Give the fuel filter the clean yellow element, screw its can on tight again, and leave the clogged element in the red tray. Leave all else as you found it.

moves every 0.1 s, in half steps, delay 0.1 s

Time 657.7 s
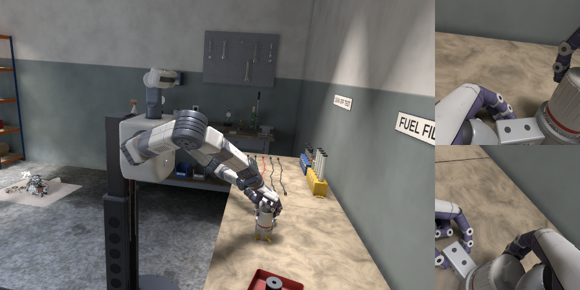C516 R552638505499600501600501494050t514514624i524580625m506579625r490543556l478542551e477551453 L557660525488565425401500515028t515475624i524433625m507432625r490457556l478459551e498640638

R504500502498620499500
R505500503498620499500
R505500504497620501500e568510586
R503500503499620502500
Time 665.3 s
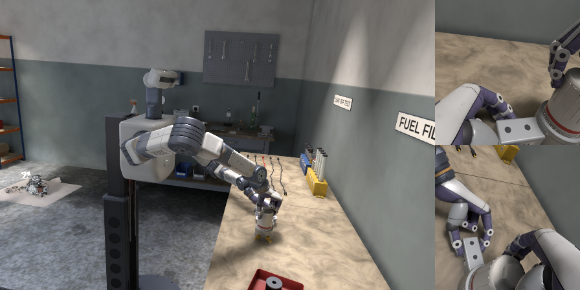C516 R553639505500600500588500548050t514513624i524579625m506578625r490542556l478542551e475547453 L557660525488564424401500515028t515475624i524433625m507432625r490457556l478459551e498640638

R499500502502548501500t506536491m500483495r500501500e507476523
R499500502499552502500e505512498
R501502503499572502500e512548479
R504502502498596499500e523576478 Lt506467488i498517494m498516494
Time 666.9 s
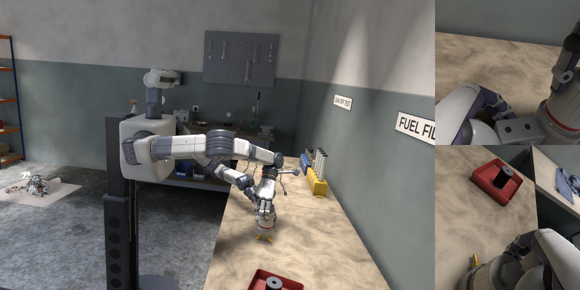C516 R553639505501600499446500416050t516513624i524579625m506578625r490543556l478542551e501566485 L557660525489564424401500515028t516475624i524433625m506432626r490457556l478459551e498640637

R499500502502558501500t501511499i500495500m500495499
R499500502502526501500t500499500i500501500m500501500
Rt501497500i500503500m500503500
Rt501496500i500505500m500504500
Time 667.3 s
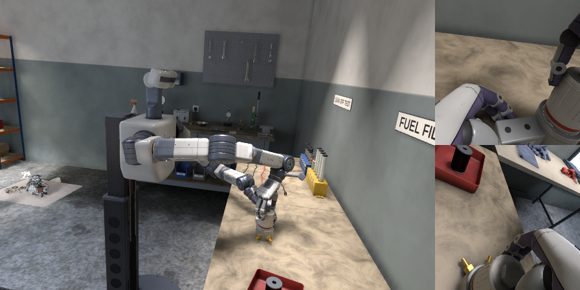C516 R553639506501600499427500432055t515511624i524582625m506581625r490543556l478542551e503570487 L557660525489564424401500515028t515475624i524433625m506432626r490457556l478459551e498640637

R500502500t501493500i500507500m500507500r500499502l500499501
R500502500t500496500m500506500r500498506l501498505
Rt499499500i499500500m500502500r500498504l501499504
R500500500502488501500t499502500i500498500r500497504l501499506
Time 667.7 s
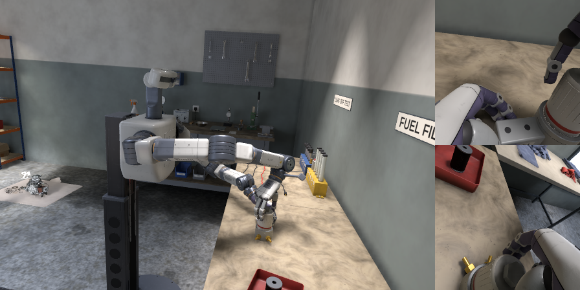C516 R553639506501600500427500432066t516506624i524588625m506587625r490541560l478540554e503570486 L557660525489564424401500515028t515475624i524433625m506432626r490457556l478459551e498640638

R500500500500462500500m500498500r500498504
R500500500500430500500l500499504e489468482
R500500500500404500500l500500502
R499500502500388500500r500501502
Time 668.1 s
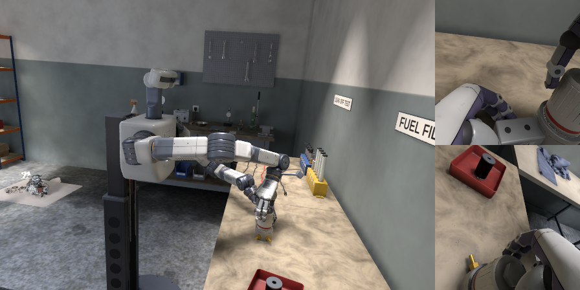C516 R553639506501600500458501409063t515508624i524586625m506585625r490539564l478539559e501565483 L557660525489564424401500515028t515475624i524433625m506432626r490457556l478459551e498640638

R500500500500382500500e468454446
R500500500500382500500
R500498500500382500500
R500500500500382500500e449474424
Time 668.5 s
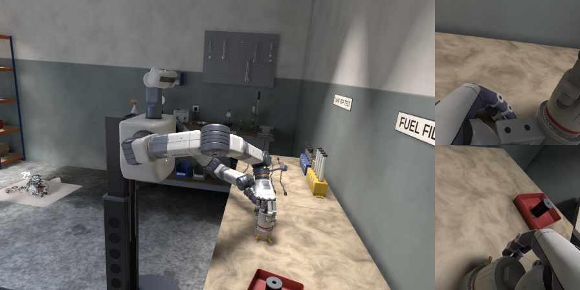C516 R553639505500600501525500403063t515508624i524586625m506585625r490540566l478539559e496559475 L557660525489564424401500515028t515475624i524433625m506432626r490457556l478459551e498640638

R500500500500382500500
R500500500500380500500e438490419
R499500502500380500500e433516407
R498500499500386500500
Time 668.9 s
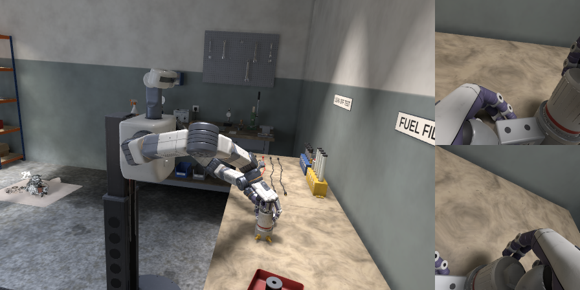C516 R553639506499600500586501449063t515508624i524586625m506585625r490540566l478539559e486556460 L557660525489564424401500515028t515475624i524433625m506432626r490457556l478459551e498640638

R501500498501394498500
R502502496502402501500 Lt503468488
R502502496502414501500
R503500497502424501500
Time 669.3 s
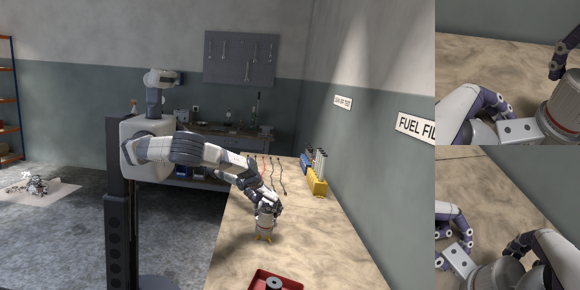C516 R553639506499600500598501522063t515508624i524586625m506585625r490540566l478539559e474560446 L557660525489564424401500515028t515475624i524433625m506432626r490457556l478459551e498640638

R503500499503430499500
R503500499501430498500
R501500498501430498500
R501500498500428500500
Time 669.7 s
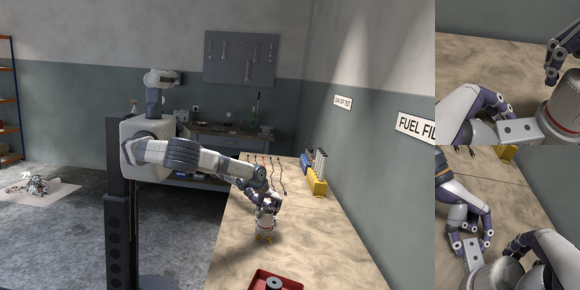C516 R553639506500600500578500563063t515508624i524586625m506585625r490540566l478539559e472566443 L557660525489565424401500515028t515475624i524433625m506432626r490457556l478459551e498640638

R501502498500426500500
R501502498500416500500
R502502501500404500500
R501500503500392500500e561544550
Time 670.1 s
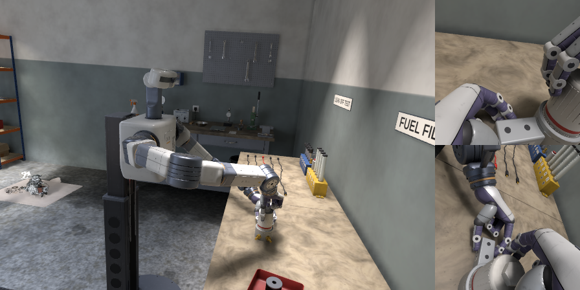C516 R553639505499600500535501594063t515508624i524586625m506585625r490540566l478539559e477578445 L557660525489565424401500515028t515475624i524433625m506432626r490457556l478459551e498640638

R501500503500384500500 Le500500500
R500500500500382500500e580518585
R500502500500380500500
R502500501500380500500e575500609
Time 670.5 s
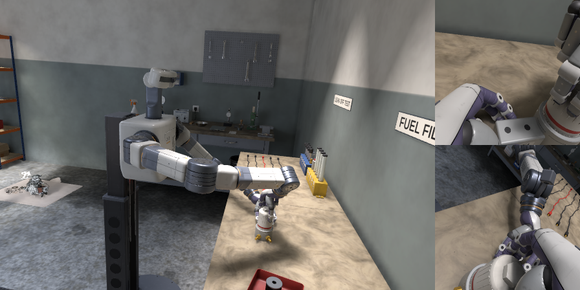C516 R553639506500600500470500595063t515508624i524586625m506585625r490540566l478539559e487582455 L557660525489564424401500515028t515475624i524433625m506432626r490457556l478459551e498640637

R500502500498378499500
R500500500496378498500
R500498500496380500500t500504500i500497500m500496500e544490601
R500500500496392500500t500505500i500495500m500495500e531478580
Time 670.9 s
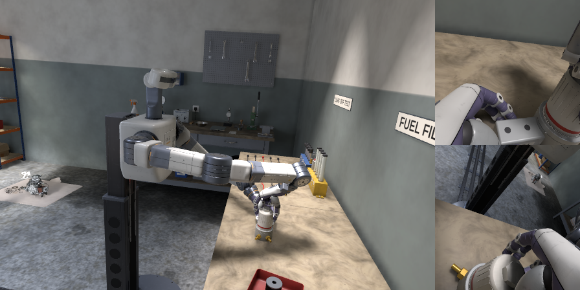C516 R553639506501600501411500547062t515508624i524586625m506585625r490540566l478539559e499583474 L557660525489564424401500515028t515475624i524433625m506432626r490457556l478459551e498640637

R501498498496406500500t500505500m500495500e520470558
R502500496498440499500t500504500i500495500m500495500
R502500496498472499500t500499500i499500500m500498500
Rt500511499i499496500m500495499
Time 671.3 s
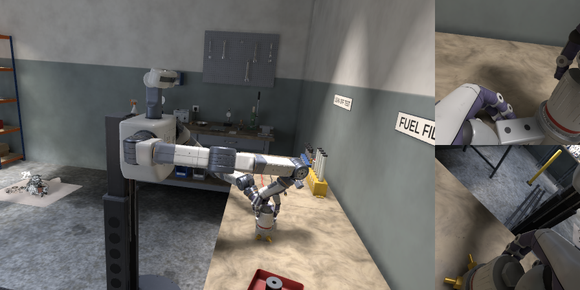C516 R553639506500600501400500495054t516511624i524581626m506580626r490540566l478539559e503579486 L557660525489564424401500515028t515475624i524433625m506432626r490457556l478459551e498640637

R503500499498502499500t501524496i499490499m500489497r500500497l501500498
R503500499500526500500t502536491i499483497m500483495
R501500498500554500500t502534492i499483497r500500497l501500497e497500483
R501500498500584500500t502535491i498481497m500481495r500500497
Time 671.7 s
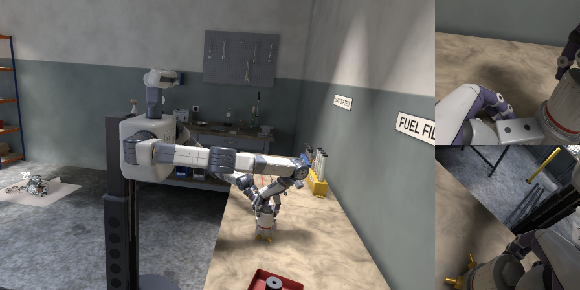C516 R553639506500600500400500510051t514514624i524580625m506580625r490540563l479539557e503579485 L557660525489564424401500515028t515475624i524433625m506432626r490457556l478459551e498640637

R501500498498604499500l501500498
R501500498500616500500t504535491r500500497l500500498e459504406
R501500498500620500500
R500500500501620498500r500501497l500500498e437488387
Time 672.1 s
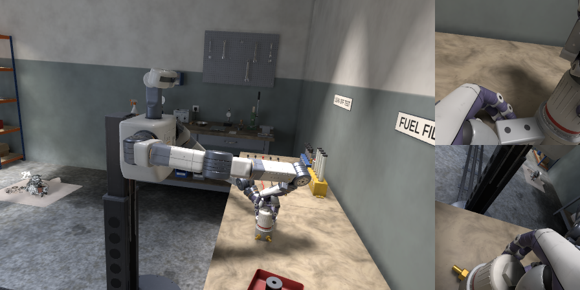C516 R553639506500600499431501572050t514514624i524580625m506580625r490540560l479540554e497580470 L557660525489564424401500515028t515475624i524433625m506432626r490457556l478459551e498640638

R500500500501620498500
R500500500501620498500r500501498l500501498e420476397
R502500501503620499500
R502500501501618498500e427460429
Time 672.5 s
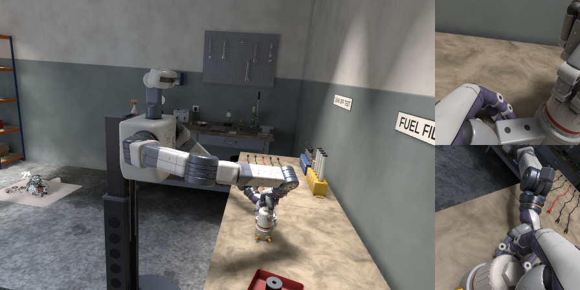C516 R553639505499600499501501600050t514514624i524579625m506579625r490541557l478540552e483576451 L557660525489565424401500515028t514475624i524433625m506432626r490457556l478459551e498640638

R500500500501612498500t504535491r500501499l500501499
R500500500501600498500e453434472
R502500501503584499500
R503500503503574499500r499501499l500501499e492414518
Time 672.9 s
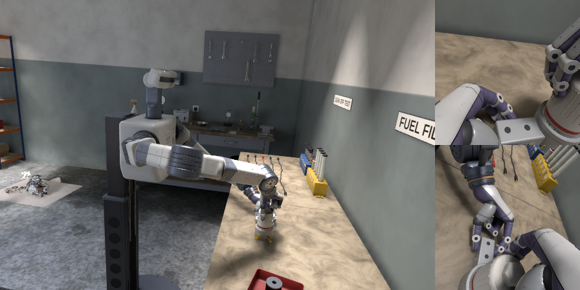C516 R553639505499600500563501578050t515514624i524579625m506579625r490542556l478541551e474565444 L557660525488564424401500515028t514475624i524433625m506432626r490457556l478459551e498640638

R503500503500568500500
R503500503500562500500
R502500501500554500500e516408565
R502500501500552500500e512438550
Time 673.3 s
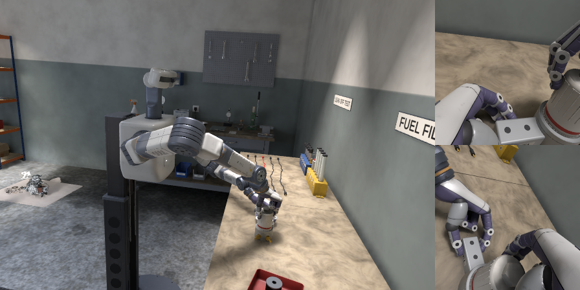C516 R553639505500600500588500547050t514514624i524579625m506579625r490542556l478542551e475547453 L557660525489564424401500515028t514475624i524433625m506432626r490457556l478459551e498640638

R502500501499550502500e509478524
R499502502499560502500e507520494
R502502501500580500500e513558477
R502500501501602498500e526570486
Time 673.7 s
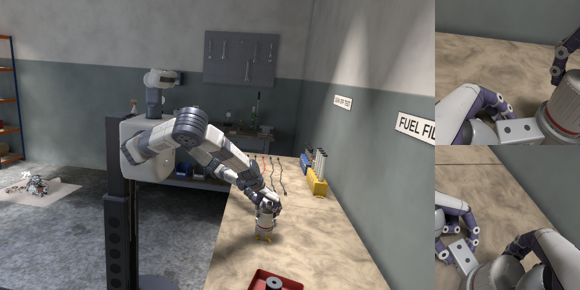C516 R553639506499600500600501510050t514514624i524579625m506579625r490542556l478542551e477548454 L557660525488565424401500515028t514475624i524433625m506432626r490457556l478459551e498640638

R504500500500616500500t506536491r500501500
R504500500500622500500
R504500502497622501500
R501500503497622501500e565508587
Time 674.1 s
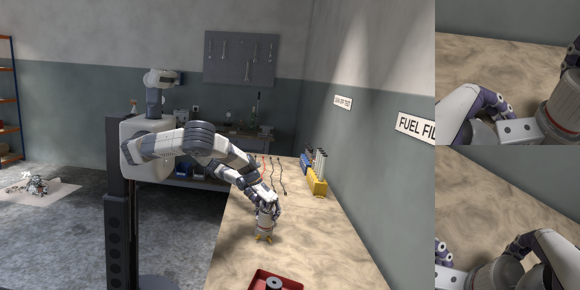C516 R553639505500600501585501447050t514513624i524579626m506579625r490543556l478542551e483554458 L557660525489565424401500515028t514475624i524433625m506432626r490457556l478459551e498640638

R502500501499622502500
R502500501500620500500e553522582
R502500501499622502500
R499500502499622502500
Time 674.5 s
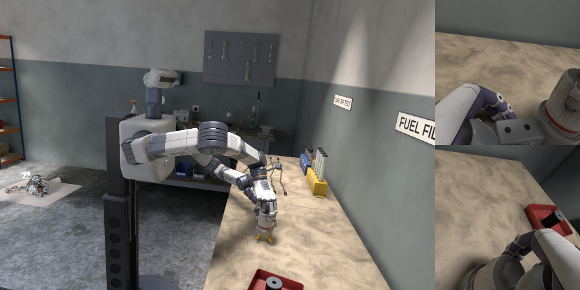C516 R553639505501600501523501403050t515513624i524579626m506579625r490543556l478542551e494557473 L557660525489564424401500515028t515475624i524433625m506432626r490457556l478459551e498640637

R499500502501622503500e538546561
R499500502501618503500
R499500502501602503500
R499500502501582503500t504524495i499488498m500488497
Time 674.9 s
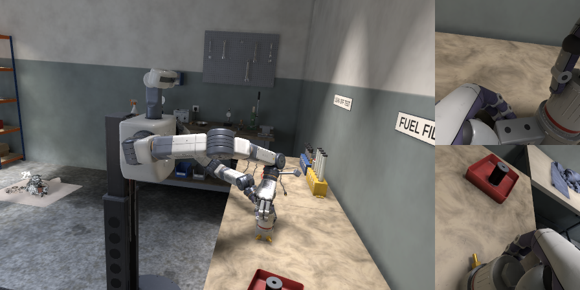C516 R553639505501600500442500418050t515514624i524579626m506579625r490543556l478542551e502566485 L557660525489564424401500515028t515475624i524433625m506432626r490457556l478459551e498640637

R499500502501548503500t501506500i500497500m500497500
R500500500502520501500t500498500i500502500m500501500
Rt500497500i500504500m500503500
Rt501493500i500506500m500506500r500499501l500500501
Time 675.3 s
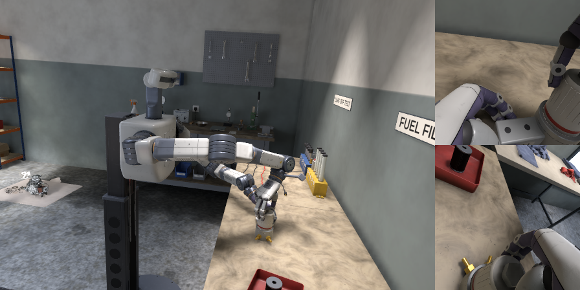C516 R553639505501600500427500432055t514511624i524582626m506582626r490543556l478542551e503569487 L557660525489565424401500515028t515475624i524433625m506432626r490457556l478459551e498640638

Ri500507500m500507500r500498504l501498503
Rt501497500i499502500m501505500r500499503l501498505
Rt500501500m501500500r500499506l500499503
Rt500502500l501498503
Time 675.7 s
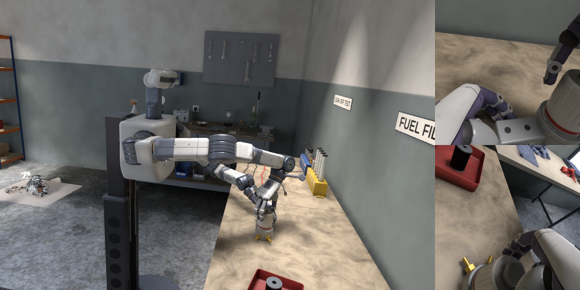C516 R553639505501600500427501432065t515506625i524586626m506587626r490541560l478540555e503569487 L557660525489564424401500515028t515475624i524433625m506432626r490457556l478459551e498640638

R499500502500492500500r500500502l501498503
R499500502500466500500r500500502l501499504e496484494
R500500500500436500500t500501500r500500502
R501500498500406500500e485456475
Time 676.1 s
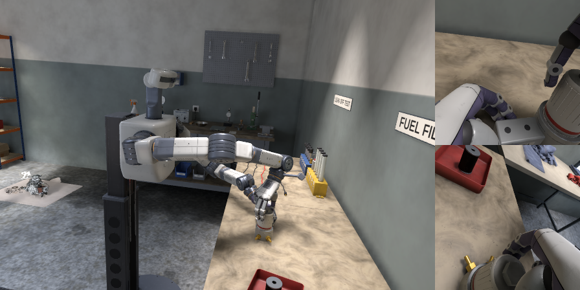C516 R553639506501600500441501419063t515508625i523586626m507586626r490541564l479539559e502567485 L557660525489564424401500515028t515475624i524433625m506432626r490457556l478459551e498640638

R500500500500390500500r500500502
R500500500500382500500
R500500500500382500500r500499501e465460442
R500500500500382500500
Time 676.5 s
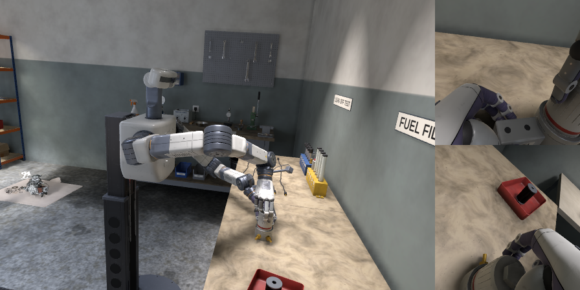C516 R553639506500600500502500400063t515508625i523585626m507586626r490541566l479539559e498560479 L557660525489564424401500515028t515475624i524433625m506432626r490457556l478459551e498640638

R500500500500382500500e453470430
R499500502500382500500
R500500500500382500500e439510404
R500500500500382500500
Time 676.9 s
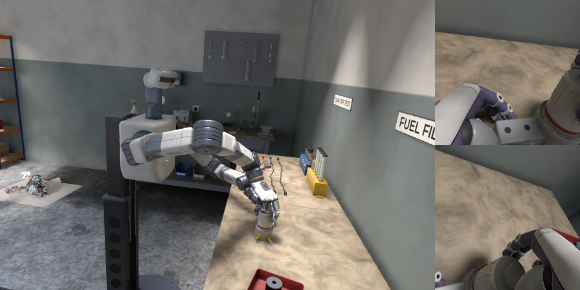C516 R553639506500600500578500437063t515508625i523585626m507586626r490540566l479539559e487555462 L557660525489564424401500515028t515475624i524433625m506432626r490457556l478459551e498640638

R501500498502384501500
R501500498502392501500e441514433
R501502498503400499500
R501502498503412499500e466504469
